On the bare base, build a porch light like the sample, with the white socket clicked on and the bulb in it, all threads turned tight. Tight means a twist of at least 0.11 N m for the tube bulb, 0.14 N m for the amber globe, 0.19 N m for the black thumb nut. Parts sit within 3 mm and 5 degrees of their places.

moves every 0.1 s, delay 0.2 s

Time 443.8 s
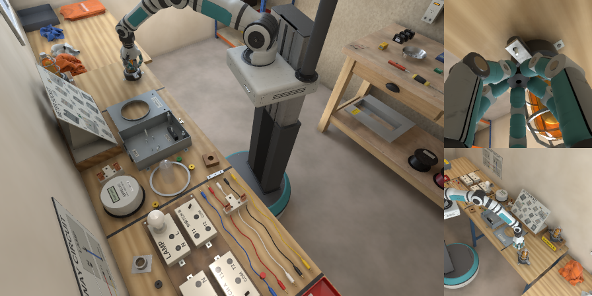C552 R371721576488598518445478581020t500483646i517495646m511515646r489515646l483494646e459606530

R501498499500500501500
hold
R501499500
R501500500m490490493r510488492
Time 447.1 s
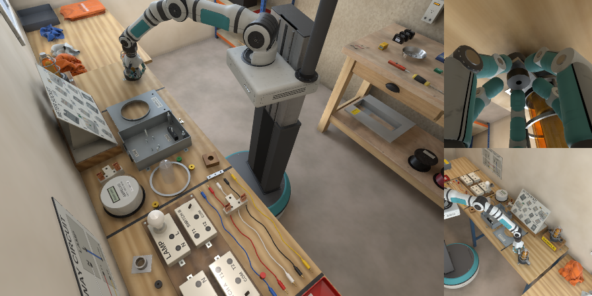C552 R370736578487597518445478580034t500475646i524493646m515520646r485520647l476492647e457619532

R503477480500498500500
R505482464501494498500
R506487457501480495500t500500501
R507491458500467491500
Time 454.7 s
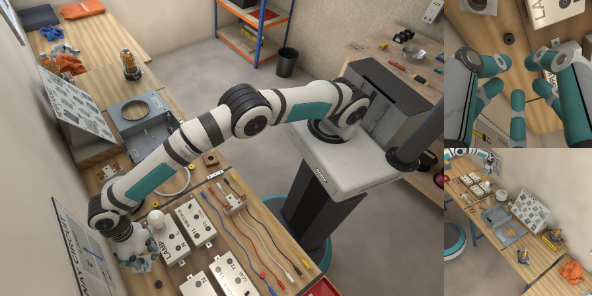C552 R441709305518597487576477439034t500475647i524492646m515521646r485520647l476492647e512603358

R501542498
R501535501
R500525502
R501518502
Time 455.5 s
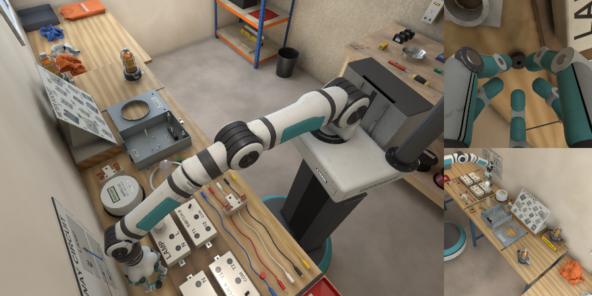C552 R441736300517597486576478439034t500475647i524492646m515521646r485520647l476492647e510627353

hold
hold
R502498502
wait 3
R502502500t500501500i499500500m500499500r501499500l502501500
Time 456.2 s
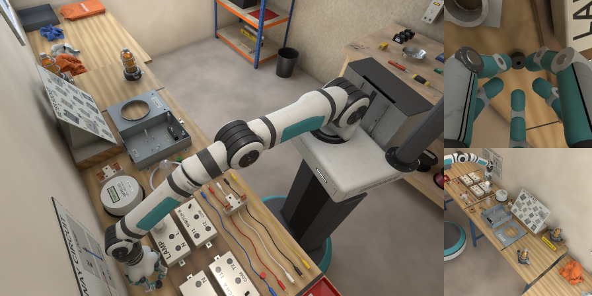C552 R441736300517597486576478439034t500475647i524492646m515521646r485520647l476492647e510626353

R503505499t500503499i497501499m499498499r502497499l504501499
R504507498t500507497i492503496m496494497r505493496l508503496
R504506497t500500499i499500500m499499500r500500501l500501500
R504506497t500498501r499502501l498499501
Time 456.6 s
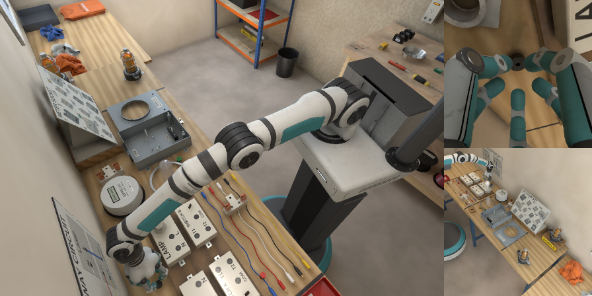C552 R442737300518597486576478439030t500477646i522493646m514519646r487518646l478493646e510628353

R504506497
R504506498m501501501
R504507498
R502509499
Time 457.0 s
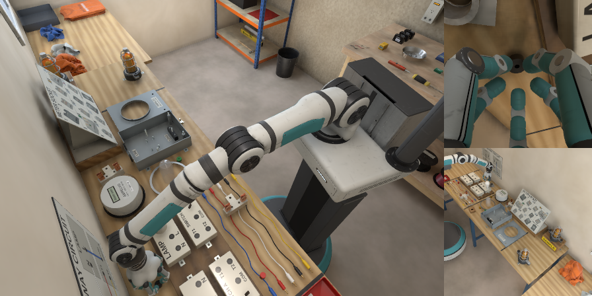C552 R444741298518597486576478439030t500476647i522493646m513519646r487519646l478493646e511631352

R501512501
R501513502
R501510502
hold
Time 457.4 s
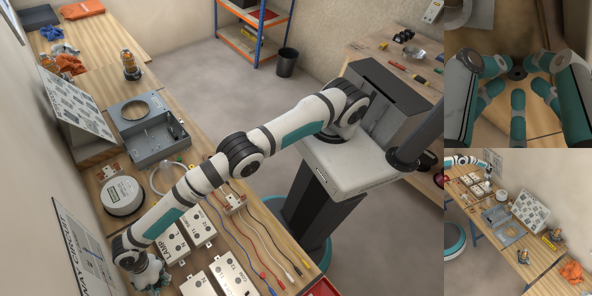C552 R444746297518597486576478439031t500476647i522493646m514519646r487519646l478493646e511637351

hold
R502500501
hold
Rt500501500i499501500m499499500r501499500l501501500
Rt500505500i496502500m497496500r503496500l504502500
hold
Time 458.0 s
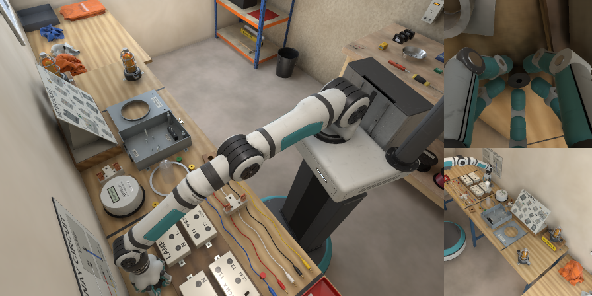C552 R444747297517598486576478439030t500477646i522493646m514519646r487519646l478493646e511638351

Rt500504500i496501500m497496500r503496500l505501500
R501499502t500499500i496501500m500500499r500500499l505501500
Ri500499500m500500499r500500499l505501500
Rt500503499i497501498m497496498r503496498l502501498
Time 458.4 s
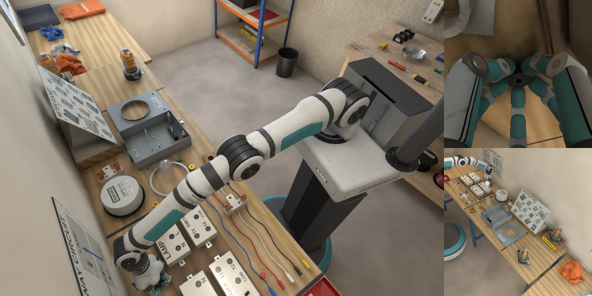C552 R444748297517598486576478439023t500481647i518494647m512516647r488517647l482494647e511638351

Rt500507497i492503495m494491495r506491495l507503495
Rt500510495i487504493m491487493r509487493l513504492
Rt500508497i490503495m493490495r507490495l510503495
R501497501t500507497r507490495l510503495
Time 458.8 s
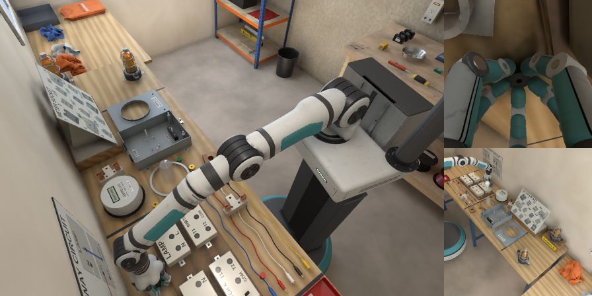C552 R444748297517597486576478439021t500482646i517494646m511515646r489516646l484495646e511638351

R501490501500499500500t500508496i490504495m493490494r507490494
R501481502m492490494r507489494l511503494
R501468502499499501500
R501457502499499501500m492490493r508489493
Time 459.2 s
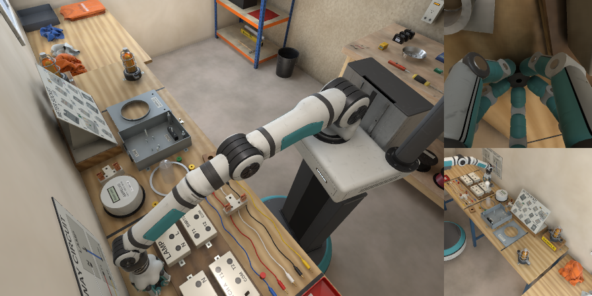C552 R444744297518597486577478440021t500482646i517494646m511515647r489515647l484495646e511634351

R501446503499499501500t500509496i489505494m491489493r508488493l512503494
R502441508t500510495r508488492l512503493
R503441521499500500500i488505493m491488492r509487492l513503493
R504447536500502500500t500511494i487506493r510487491l514504492
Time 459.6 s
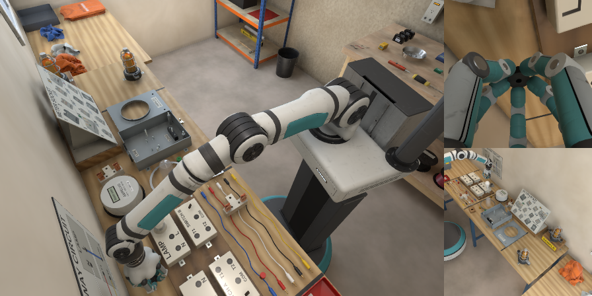C552 R444726298516598485578478441021t500482646i517494646m511515646r489515647l484494646e511619352

R505458550500504500500
R506468559500506499500
R506477563500507499500
R505481564501507499500
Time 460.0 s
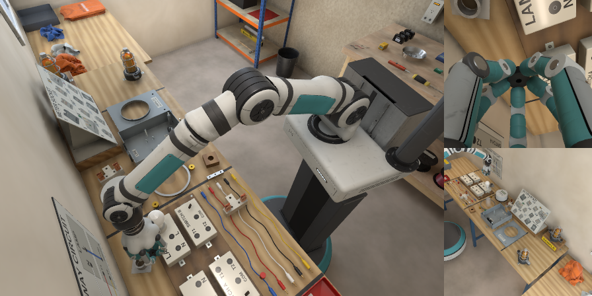C552 R446705318515598483574478437020t500482646i517494646m511515646r489515647l484495646e516589364

R506482565501508499500
R506482565501508499500
R506484563501508499500
R506486559501508499500
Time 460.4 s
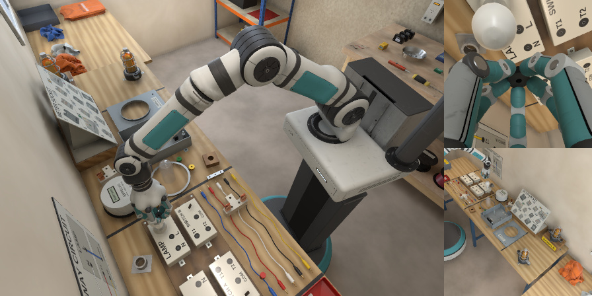C552 R448698342514597482567478430020t500482646i517494646m511515646r489515647l484495646e518578374

R505490552501508499500m490487491r510486491l513503493
R504496544501507499500
R503504532501505499500
R502509521
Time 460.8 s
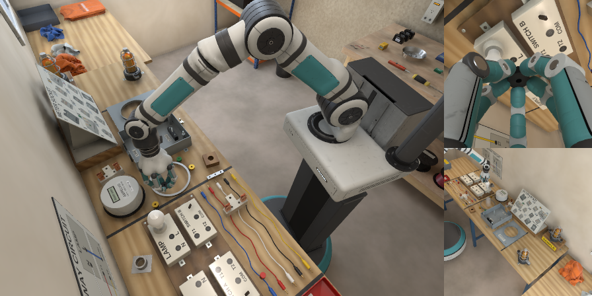C552 R450693368512597481557478421020t500482646i517494646m511515646r489515647l484494646e523570388

R502507510500501500500
hold
hold
R501499500501500500500
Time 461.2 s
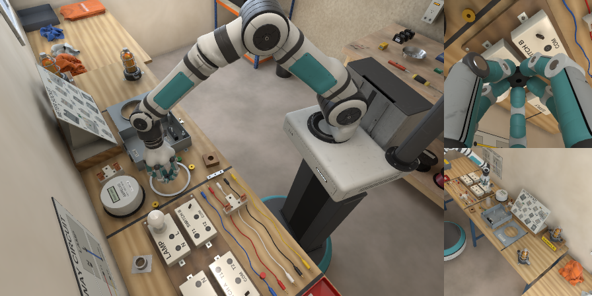C552 R450696373512597481555477420020t500482646i517494646m511515646r489515647l484494646e522570391

hold
B500499500
B500495500
B501490500
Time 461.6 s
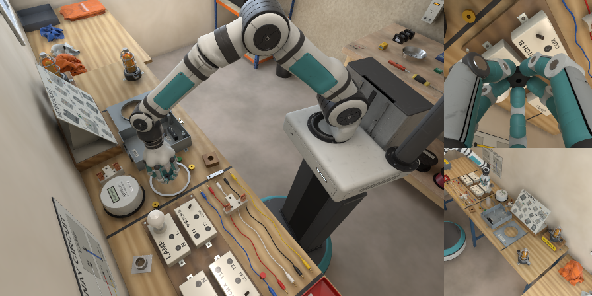C552 R450696373513598482555478419020t500482646i517494646m511515646r489515647l484494646e522570391

B501485500
B502481500
B502476500
Ri487505493m491487491r510486490l512503494 B503471500
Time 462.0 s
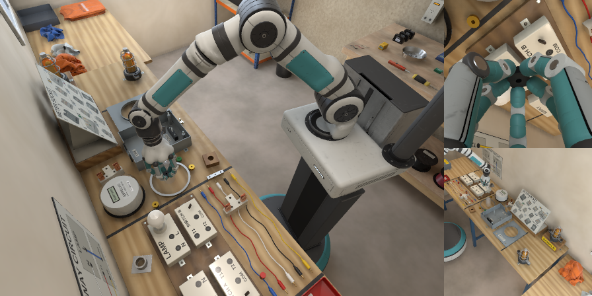C552 R448696378512598482555478419020t500482646i517494646m511515646r489515647l484494646e519570396

B503467500
B503463500
B503458499
B504454499
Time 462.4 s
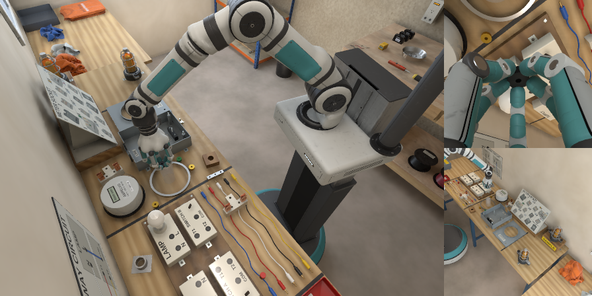C552 R443696389512598482555478419020t500482646i517493646m511514646r489515646l484494646e515570405

B505450500
B505447500
B505443500
B505440499
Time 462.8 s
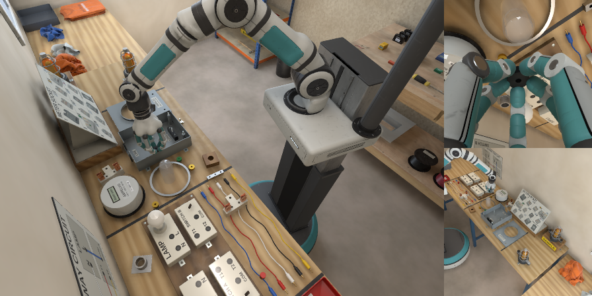C552 R434696408512598482555478419020t500482646i517493646m511514646r489515646l484494646e506570423

Rt499512494i488506493l512502494 B505437500
B505435500
B506432500
B506430499
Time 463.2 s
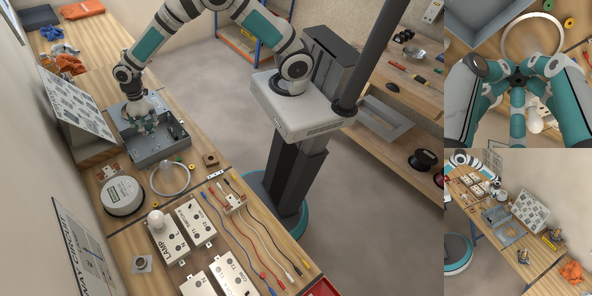C552 R421696435512598482555478419020t500482646i517493646m511514646r489514646l484494646e493570452

B506429499
B506427499
B507426500
B507425500
